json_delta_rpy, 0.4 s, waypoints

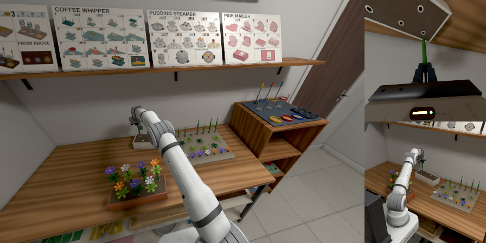R 873 317 197, 57 22 -79, -36 93 0, 10. Base. Camera 10 131 765, 81 -18 -56, -21 -98 0

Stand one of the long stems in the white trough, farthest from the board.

{"arm": {"position": {"x": -4.5, "y": -1.1, "z": -7.2}, "grip": 0.00}, "base": {"forward": 0.1, "left": 0.0, "turn_left": 0.0}}
